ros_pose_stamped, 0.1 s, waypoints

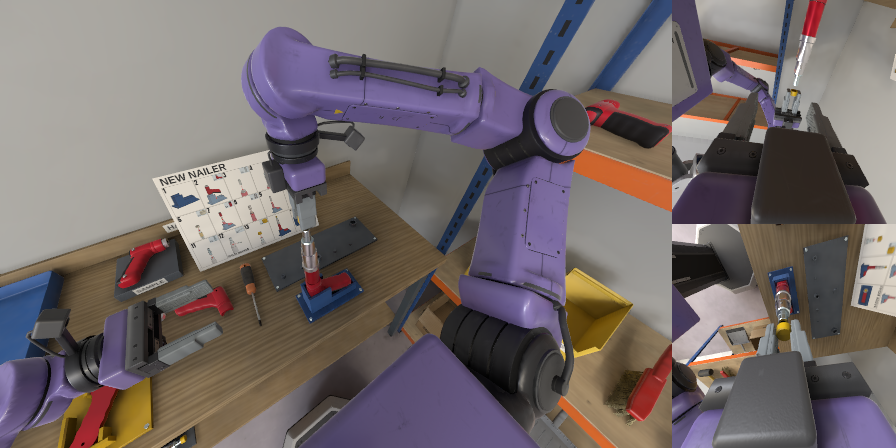R 386 -161 342, 0 0 -100, 100 -9 0, 21. L 356 39 272, -6 -100 0, 100 -6 0, 70. Base. Head -34 46. Camera 116 -45 621, 57 -39 -72, -57 -82 0
right_pose: {position: {x: 0.3863, y: -0.1610, z: 0.3425}, orientation: {x: 0.738, y: 0.675, z: 0.001, w: 0.001}}
right_gripper: {position: 0.0214}
left_pose: {position: {x: 0.3563, y: 0.0392, z: 0.2717}, orientation: {x: 0.514, y: 0.486, z: -0.516, w: 0.484}}
left_gripper: {position: 0.0705}
base: {forward: 0.0000, left: 0.0000, turn_left: 0.000}
head: {pan: -0.601, tilt: 0.803}

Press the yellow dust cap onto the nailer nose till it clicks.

right_pose: {position: {x: 0.3857, y: -0.1603, z: 0.3420}, orientation: {x: 0.738, y: 0.675, z: 0.001, w: 0.001}}
right_gripper: {position: 0.0000}
left_pose: {position: {x: 0.3568, y: 0.0384, z: 0.2721}, orientation: {x: 0.515, y: 0.482, z: -0.516, w: 0.486}}
base: {forward: 0.0000, left: 0.0000, turn_left: -0.001}
head: {pan: -0.588, tilt: 0.789}
